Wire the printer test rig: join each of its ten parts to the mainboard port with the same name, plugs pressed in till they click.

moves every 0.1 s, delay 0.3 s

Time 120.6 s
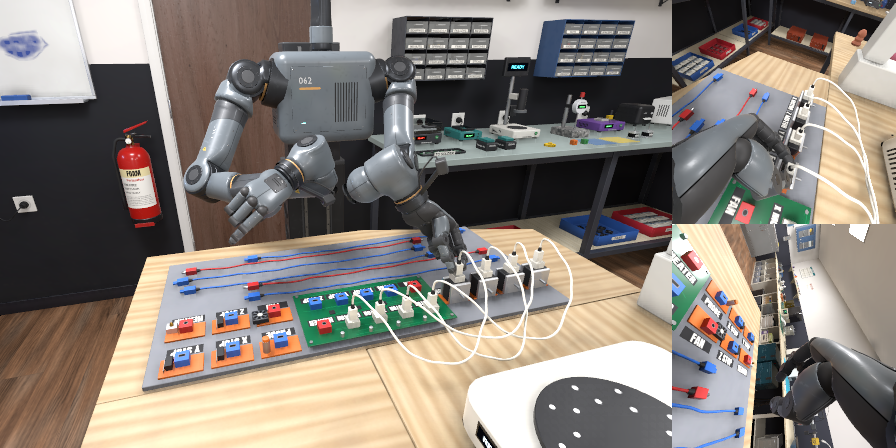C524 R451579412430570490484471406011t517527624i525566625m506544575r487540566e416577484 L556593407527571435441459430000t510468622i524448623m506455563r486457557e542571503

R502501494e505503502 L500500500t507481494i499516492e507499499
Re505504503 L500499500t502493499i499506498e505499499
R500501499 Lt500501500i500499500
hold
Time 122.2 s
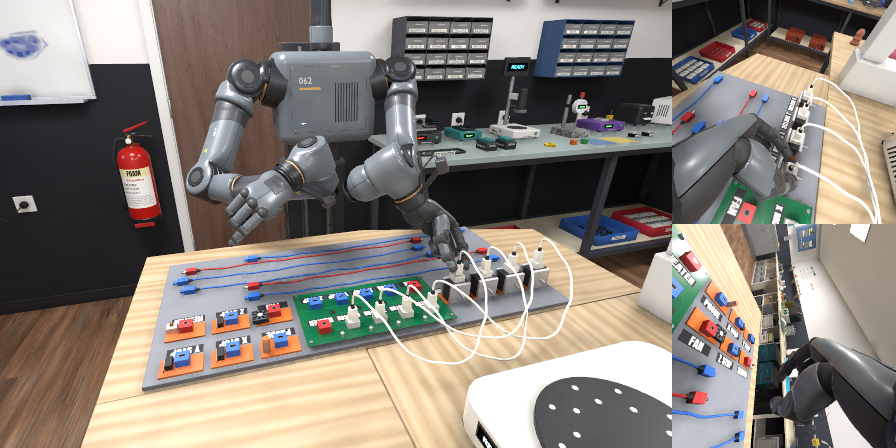C524 R451579411430570491484471405011t517527624i525566625m506544575r487540566e417578484 L556593407526573437440461430011t515473624i525435625m506457574r487460566e544571502

L498484520501503499500e515508510
L501485520503509498500e511511513
L505489515505515497500e509511514
L509492511506517496500t500501500
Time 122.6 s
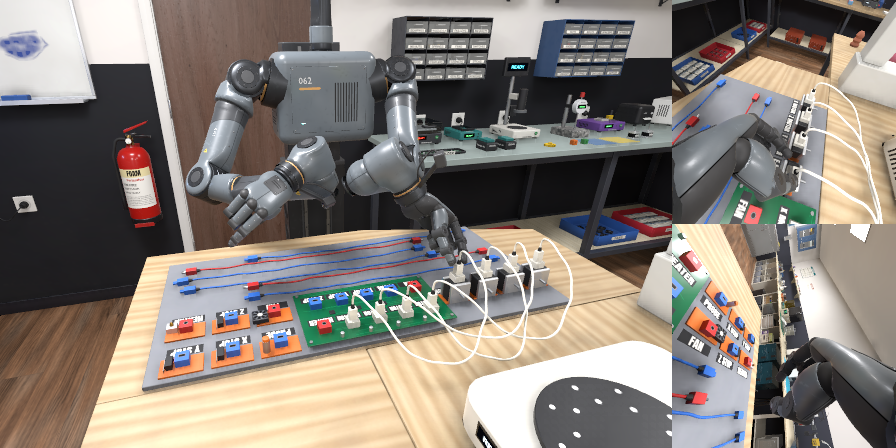C524 R451579411430570491484472405011t517527624i525566625m506544575r487540566e417578484 L556589410525573436439461431010t517473624i525435625m506457574r487460566e546572504

L511494509506517495500
L514495508506517495500
L516495507507517496500
L516497505507516496500
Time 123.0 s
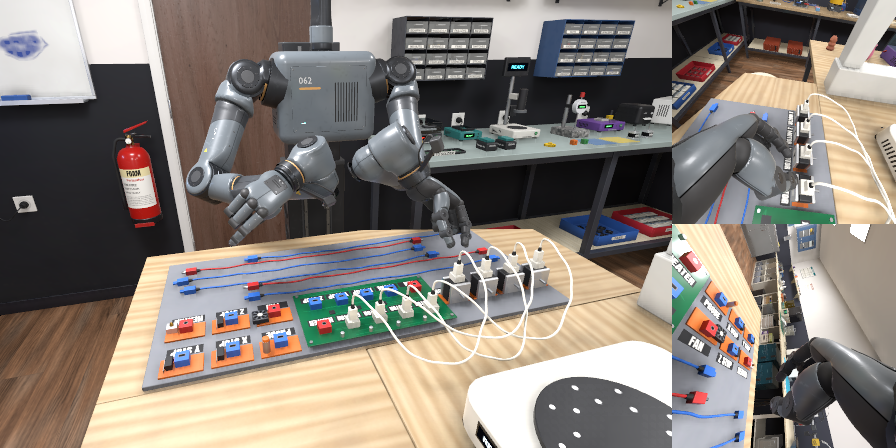C524 R452579411430570491484471405011t517527624i525566625m506544575r487540566e417577484 L558585417515576437423469444010t517472624i525435625m506457574r487460566e551576510

L516498503507516495500
L517498502507516495500
L517498502507516495500
L517498503507516494500e524495508
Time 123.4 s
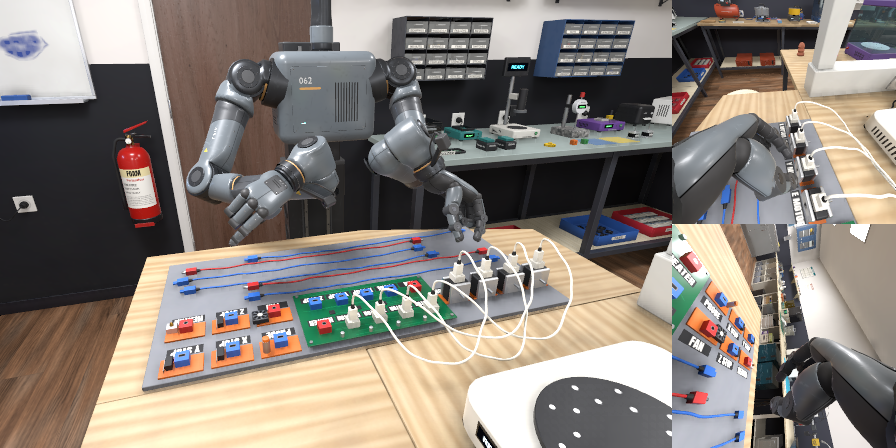C524 R452579411430570491484471405011t517527624i525566625m506544575r487540566e417578484 L565583420505582443410480463010t517473624i525435625m506457574r487460566e561578514

L517498503508516494500
L517498502508516494500
L517498501508515494500
L516498501508515493500
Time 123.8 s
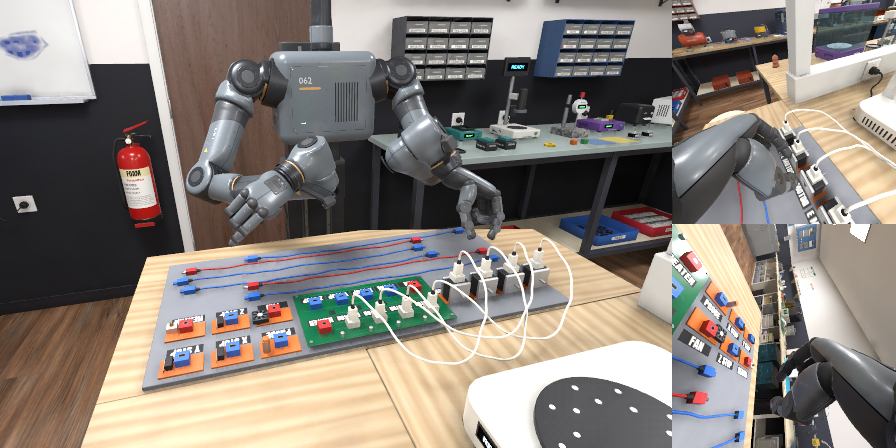C524 R452579411430570491484471405011t517527624i525566625m506544575r487540566e417577484 L572582421499588452402491485010t517473624i525435625m506457574r487460566e570577518

L516498501508515493500
L516498502508514493500
L516498502508514492500
L515499502508514492500e519488505
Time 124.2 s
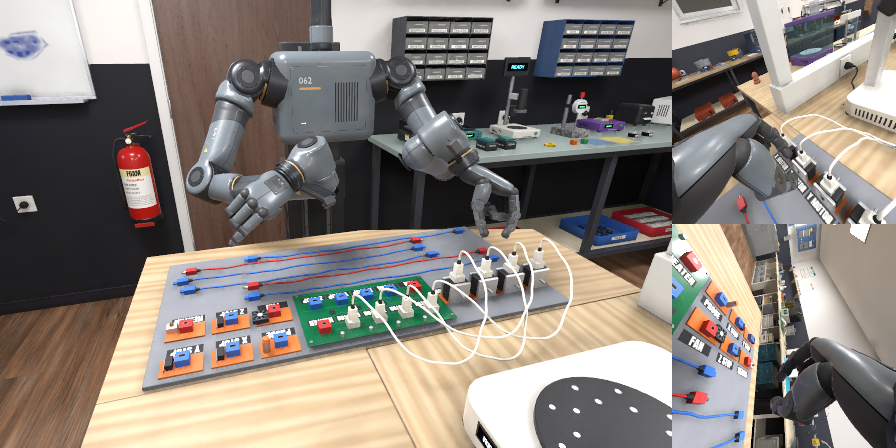C524 R452579411430570491484471405011t517527624i525566625m506544575r487540566e417577484 L579582422498593464400501508010t517473624i525435625m506457574r487460566e579574520

L515498501508514491500
L515498501509513491500
L514499501509513491500
L514499501508513490500
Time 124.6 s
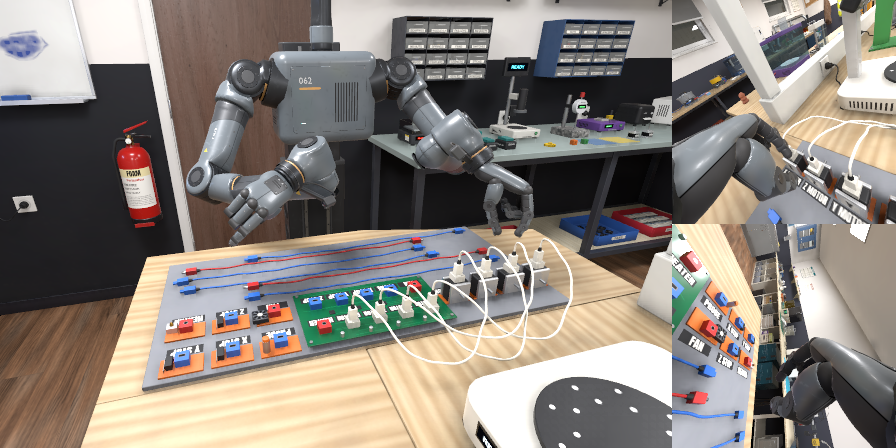C524 R452579411430570491484471405011t517527624i525566625m506544575r487540566e417578484 L586581423504597476405511530010t517473624i525435625m506457574r487460566e587569523

L515499502508513490500
L515498502509512489500
L514498502509511489500
L513499502508511489500
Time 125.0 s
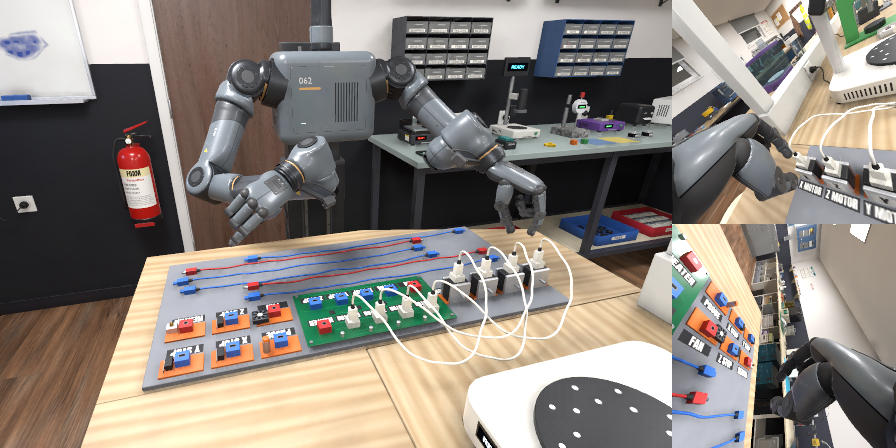C524 R452579411430570491484471405011t517527624i525566625m506544575r487540566e417578484 L592581423513598486414518548010t517473624i525435625m506457574r487460566e593564525

L513500502508511488500
L514500502508511487500
L514499503508511487500
L513500504508510487500
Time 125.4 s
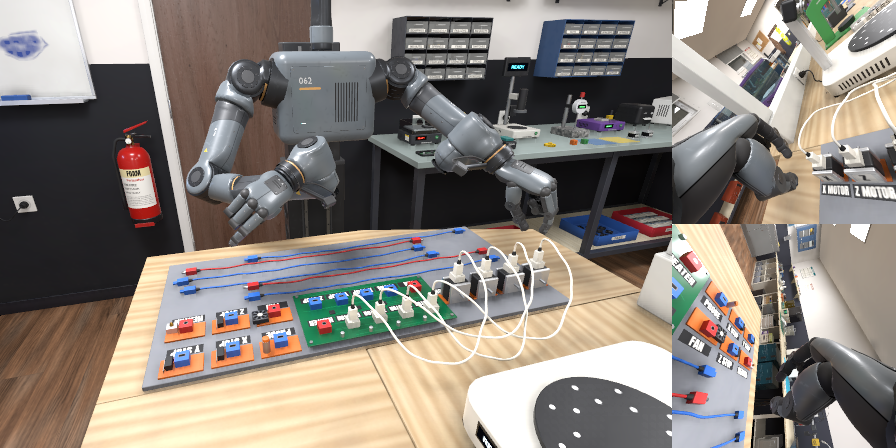C524 R452579411430570491484471405011t517527624i525566625m506544575r487540566e417578484 L600580425530595497430524567010t517473624i525435625m506457574r487460566e598560526

L512500503507509487500e510488506
L513501504507509486500
L513501505507509485500
L512501505507509485500
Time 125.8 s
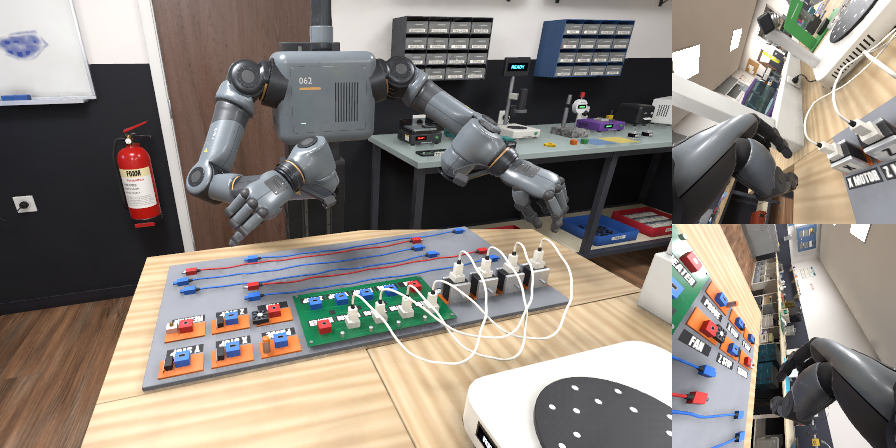C524 R452579411430570491484471405011t517527624i525566625m506544575r487540566e417578484 L606579426547588502445527579010t517473624i525435625m506457574r487460566e602555529

L512501505506508486500
L507501503504504492500
hold
L499500500500500500500
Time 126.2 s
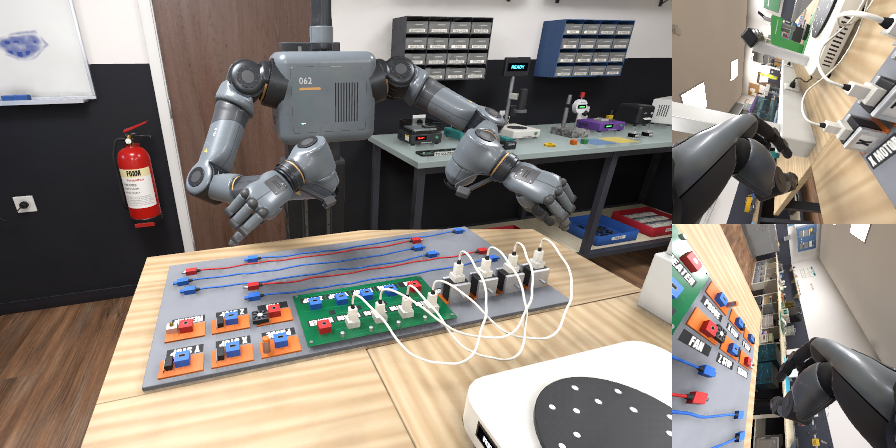C524 R452579411430570491484471405011t517527624i525566625m506544575r487540566e417578484 L613579428568574503465529589010t517473624i525435625m506457574r487460566e606551532

hold
B499500500
B491500500
B477500500
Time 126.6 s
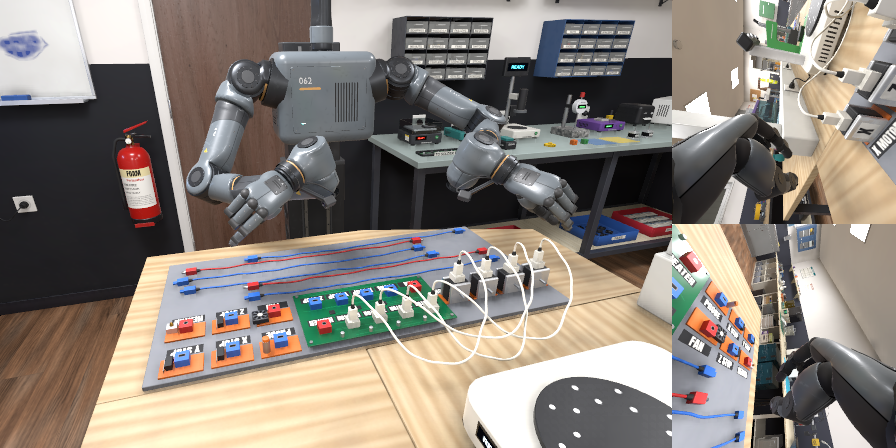C524 R452579411430570491484471405011t517527624i525566625m506544575r487540566e417578484 L614579428571570503468528591010t517473624i525435625m506457574r487460566e607550533

B463500500
B452500500
B447500500
B448500500
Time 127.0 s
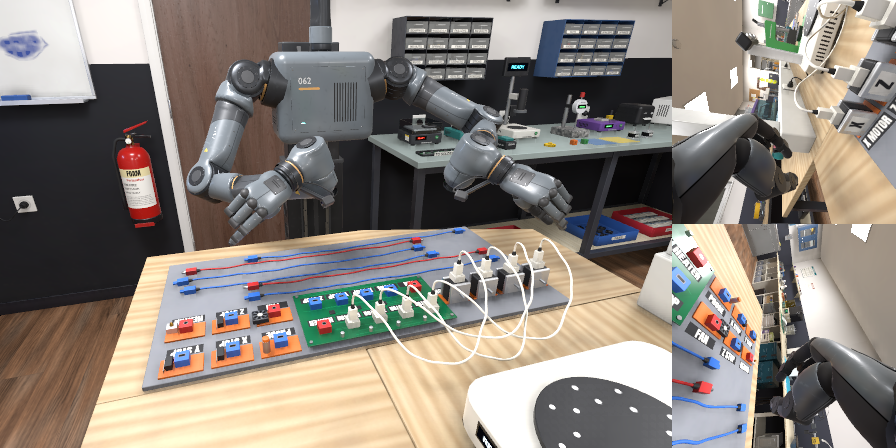C524 R450580416429570491484472405011t517527624i525566625m506544575r487540566e416578488 L613580433571570503468527591010t517473624i525435625m506457574r487460566e606550537

B455500500
B466500500
B481500500
B495500498
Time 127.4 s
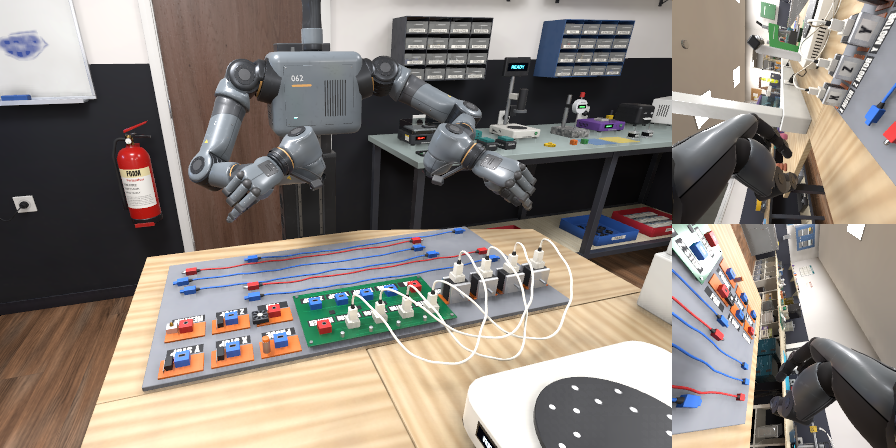C524 R443578439430570490484471406011t517527624i525566625m506544575r487540566e410578510 L605579457571570503468529591010t517473624i525435625m506457574r487460566e599550558

B501500492
B501500484
B500500475
R497499503 B500500467
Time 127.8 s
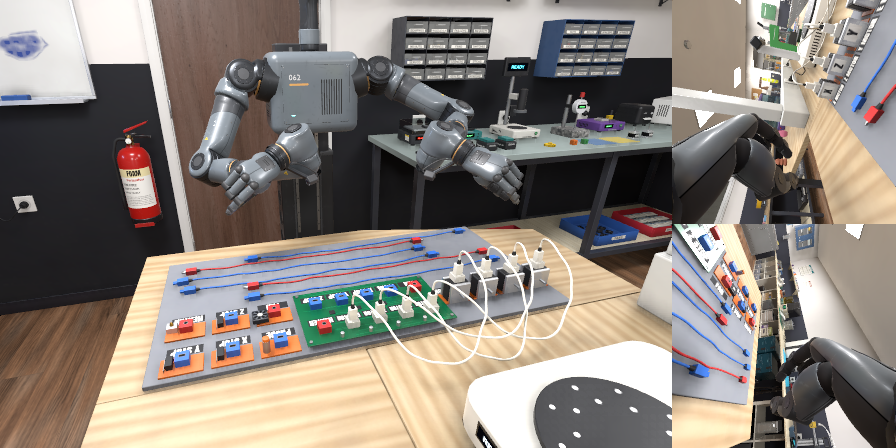C524 R441578446430570490484471406011t517527624i525566625m506544575r487540566e407578519 L603579463571570502469529591010t517473624i525435625m506457574r487460566e596550568

L498498501 B500500460
B500500453
B500500447
L499500499500501500500 B500500441
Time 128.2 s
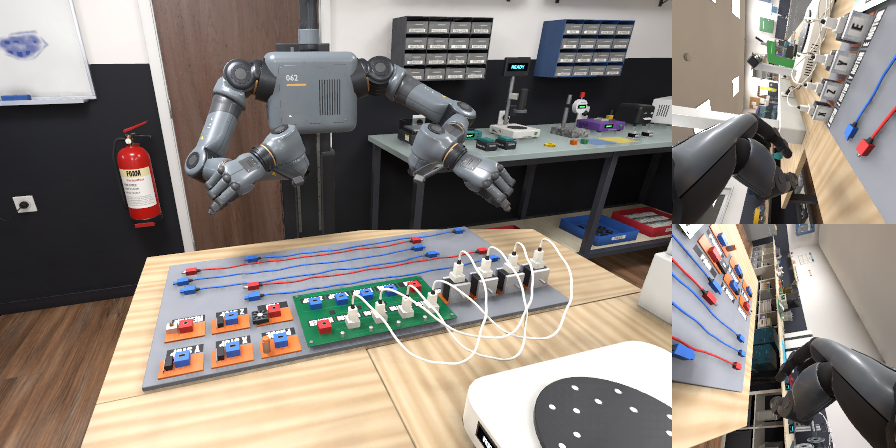C524 R429579449429570497476471407011t517527624i525566625m506544575r487540566e402578524 L592579453571570497476528593010t517473624i525435625m506457574r487460566e595550559

R499499501 B500500436
B500500431
R499500501 L499500500 B500500427
B500500423
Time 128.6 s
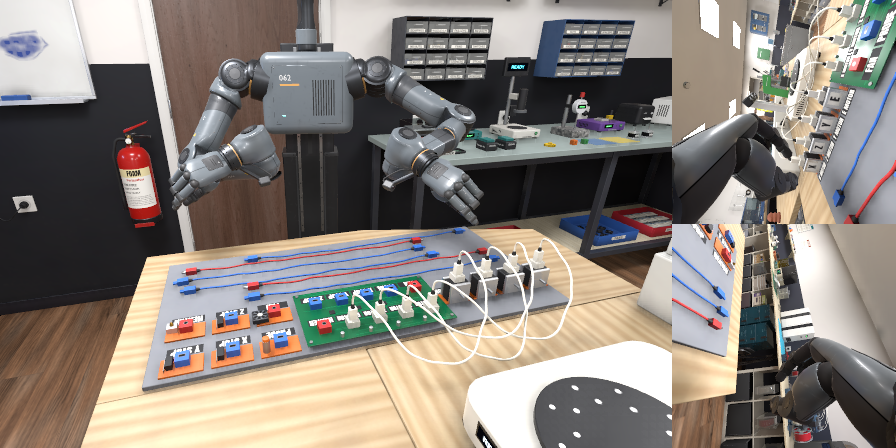C524 R406579458429570509461472412011t517527624i525566625m506544575r487540566e392578536 L567579434569570484493528596010t517473624i525435625m506457574r487460566e588550541

B500500421
B500500419
B500500417
B500500417
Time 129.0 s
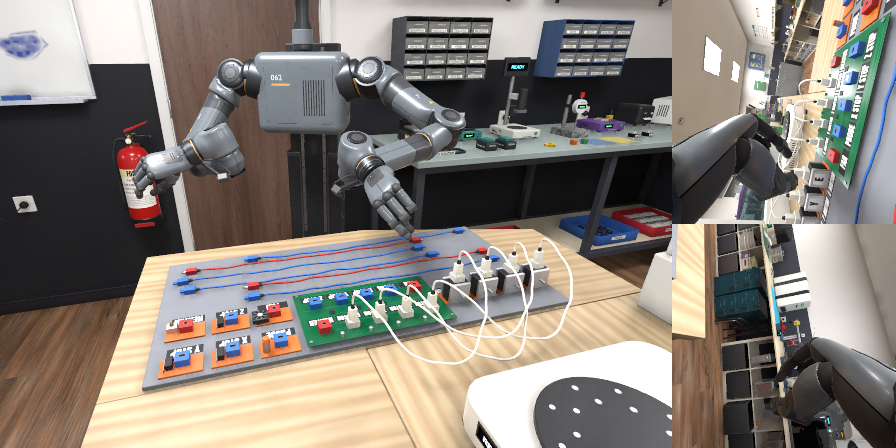C524 R377579478433570524442472423011t517527624i525566625m506544575r487540566e382578556 L529580418564570469515528595010t517473624i525435625m506457574r487460566e574550517

B500500418
B500500420
B500500421
B500500425
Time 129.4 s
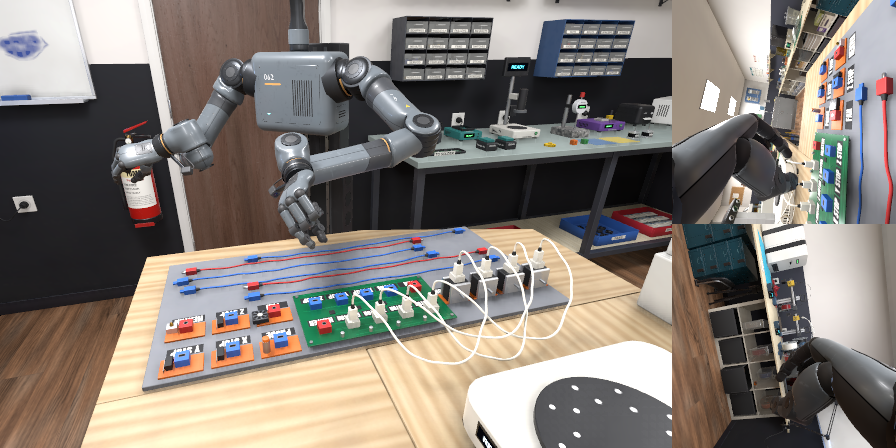C524 R352579506441570540425472440011t517527624i525566625m506544575r487540566e375578580 L484579410554570454538528588010t517473624i525435625m506457574r487460566e552550495

B500500429
B500500434
B500500439
B500500445
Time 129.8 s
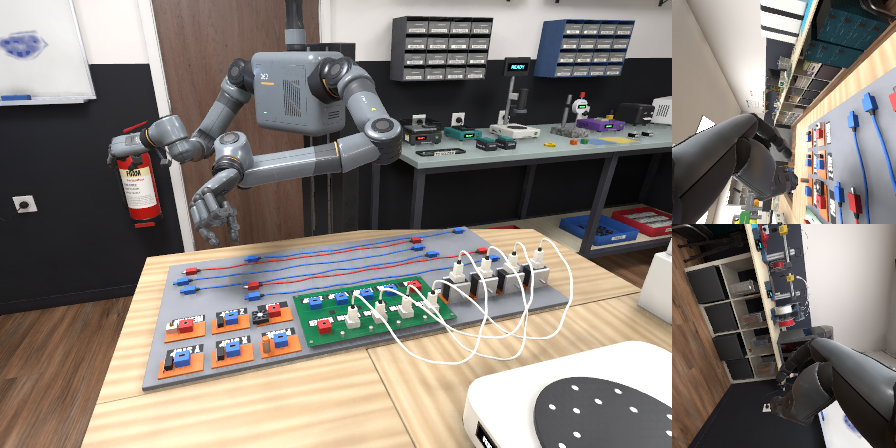C524 R336579533451570551414472457011t517527624i525566625m506544575r487540566e376578604 L446579412544570444555528578010t517473624i525435625m506457574r487460566e526550479

L501500500 B500500451
B500500458
R500499499 B500500465
L501500499 B500500473
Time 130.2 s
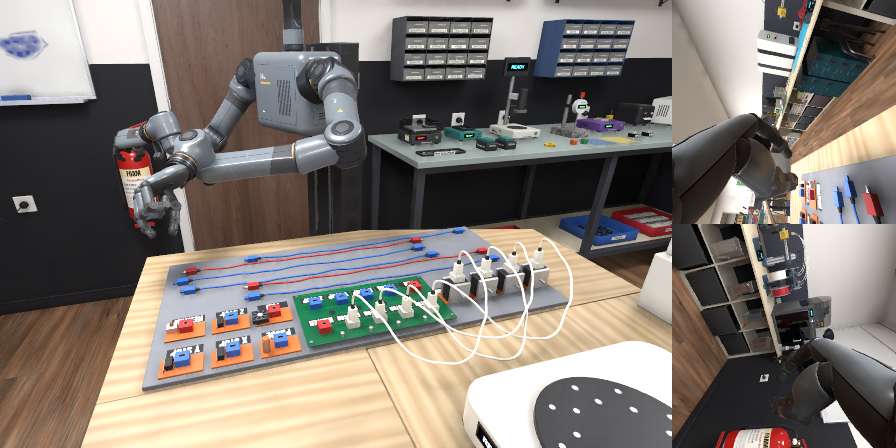C524 R327579564463570560407472476011t517527624i525566625m506544575r487540566e380578623 L409579422531570436570528565010t517473624i525435625m506457574r487460566e504550472

R501500499 L502500499 B500500481
R501500499 B500500489
L502500499500499500500 B502500496
B511500500
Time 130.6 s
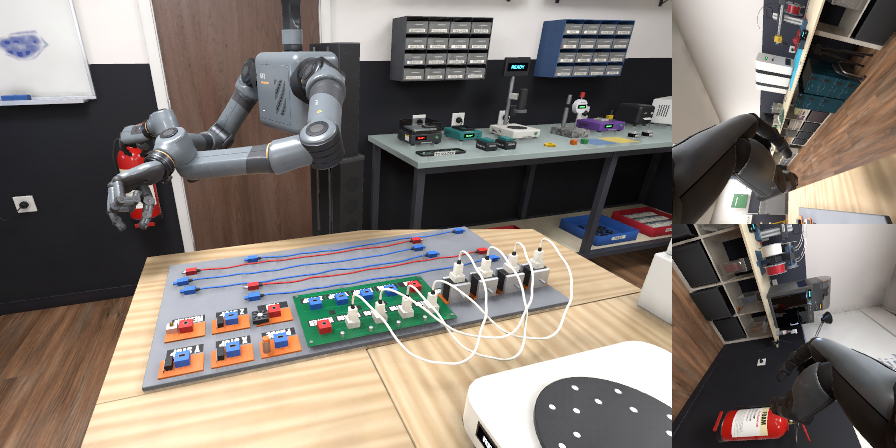C524 R325579578469570564405471485011t517527624i525566625m506544575r487540566e384578633 L392579430524570433577528558010t517473624i525435625m506457574r487460566e491550469

L499500500 B525500501
B539500501
B549500501
B555500501
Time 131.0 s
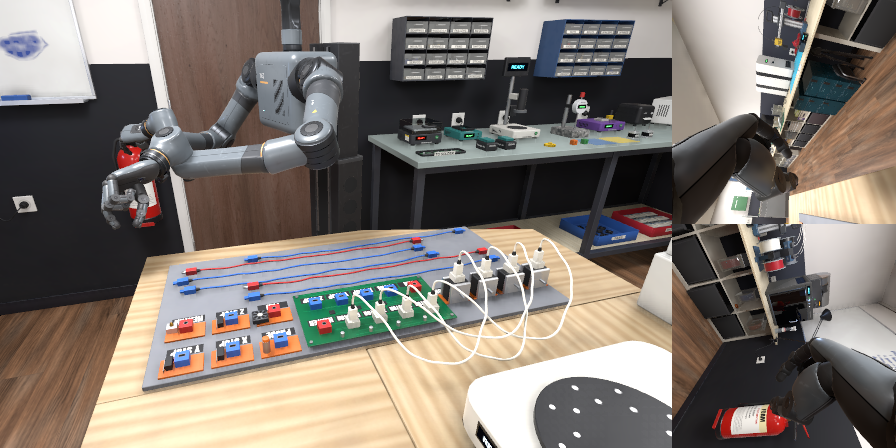C524 R324578580470570564405471487011t517527624i525566625m506544575r487540566e383578634 L390579430524570433577529557010t517473624i525435625m506457574r487460566e487550468

B555500500
R501499500 B549500500
B539500500
B525500500
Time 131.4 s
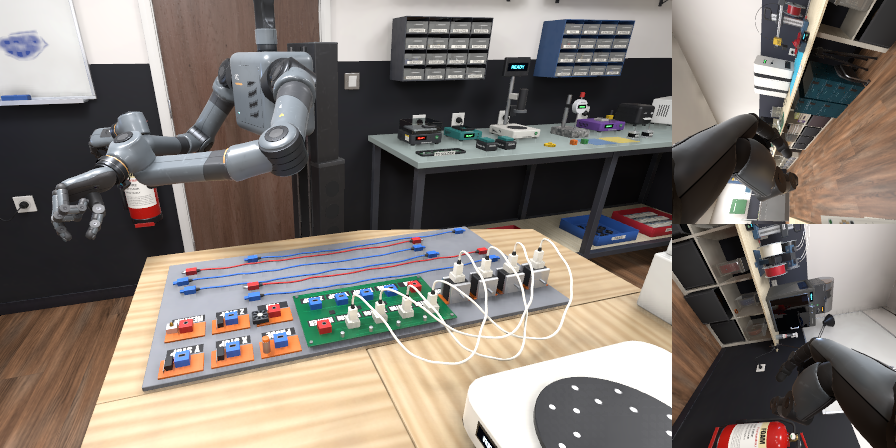C524 R304579566470570564405472486011t517527624i525566625m506544575r487540566e366578623 L370580416524570433577528558010t517473624i525435625m506457574r487460566e470550456

B510500500
B502500503
B500500510
B502500518
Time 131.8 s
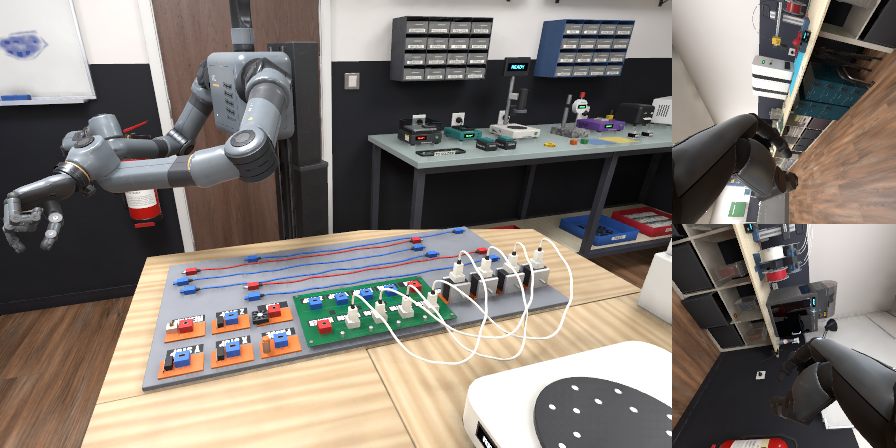C524 R291580557470570565405472487011t517527624i525566625m506544575r487540566e351578612 L357580407525570433577528558010t517473624i525435625m506457574r487460566e455550447

B504500526
R499501497 L500502497 B505500532
B506500539
B507500545
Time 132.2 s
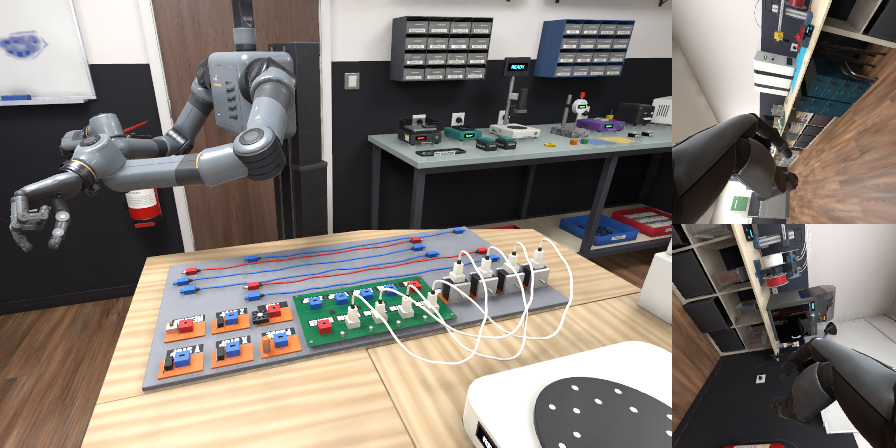C524 R292579552467570563406471483011t517527624i525566625m506544575r487540566e350578610 L363579405527570434575528560010t517473624i525435625m506457574r487460566e458550447

R501499500 B508500550
B509500555
L500501499 B510501561
B510501566
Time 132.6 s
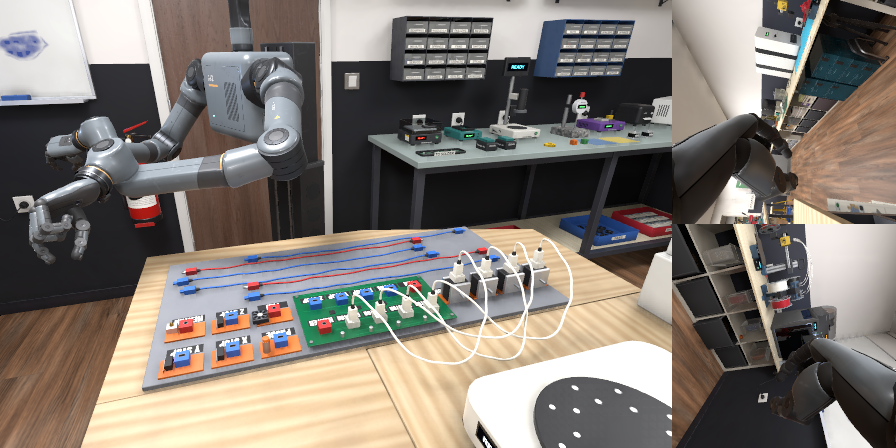C524 R293579531460570559408471472011t517527624i525566625m506544575r487540566e344578597 L382579395535570438567528569010t517473624i525435625m506457574r487460566e470550448

L502500500 B511501570
R502499500 B511501573
B512501577
B512501579
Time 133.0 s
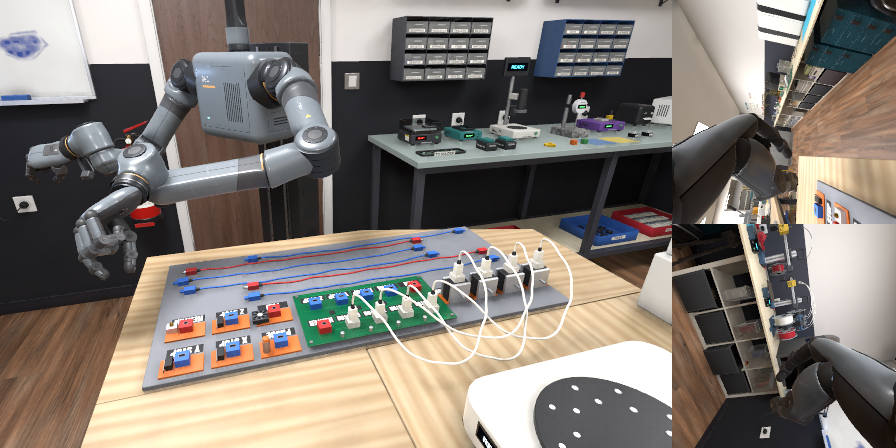C524 R299579501450570550415472455011t517527624i525566625m506544575r487540566e337578576 L413580383546570446552528580010t517473624i525435625m506457574r487460566e489550452

B513501581
R500500500 L501500500 B513501582
R500500500500499500500 B513501583
B513501584
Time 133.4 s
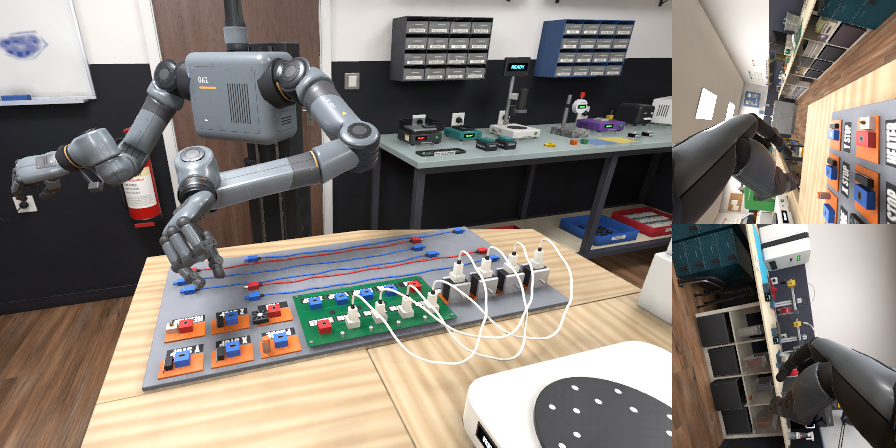C524 R316579466439570537428472436011t517527624i525566625m506544575r487540566e335578548 L454579378557570458532528590010t517473624i525435625m506457574r487460566e511550463

B513501583
B513501582
B513501580
B512501578
